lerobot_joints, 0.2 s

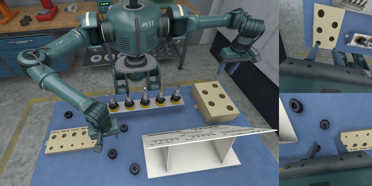R joints 97 36 -110 89 -84 75 -135, 507 -182 101, 0 -1 -100, 11 -99 1, 56. L joints 101 91 -84 123 100 -105 29, 316 397 238, 0 0 -100, -8 -100 0, 46. Torso joints 424. Base. Camera 760 -65 690, -64 6 -77, 13 99 -3
{"right_j1.pos": 97.4, "right_j2.pos": 35.7, "right_j3.pos": -109.8, "right_j4.pos": 89.1, "right_j5.pos": -83.7, "right_j6.pos": 75.2, "right_j7.pos": -134.8, "right_grip.pos": 51, "left_j1.pos": 101.4, "left_j2.pos": 90.9, "left_j3.pos": -83.5, "left_j4.pos": 122.9, "left_j5.pos": 99.9, "left_j6.pos": -105.2, "left_j7.pos": 28.9, "left_grip.pos": 42, "t1.pos": 424.0, "forward.pos": 0.0, "left.pos": 0.0, "turn_left.pos": 0.0}

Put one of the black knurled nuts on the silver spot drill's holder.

{"right_j1.pos": 93.6, "right_j2.pos": 31.4, "right_j3.pos": -111.0, "right_j4.pos": 79.3, "right_j5.pos": -84.0, "right_j6.pos": 72.0, "right_j7.pos": -145.6, "right_grip.pos": 51, "left_j1.pos": 101.3, "left_j2.pos": 91.0, "left_j3.pos": -83.6, "left_j4.pos": 123.0, "left_j5.pos": 99.8, "left_j6.pos": -105.1, "left_j7.pos": 28.8, "left_grip.pos": 42, "t1.pos": 424.7, "forward.pos": -0.2, "left.pos": -0.2, "turn_left.pos": 0.0}
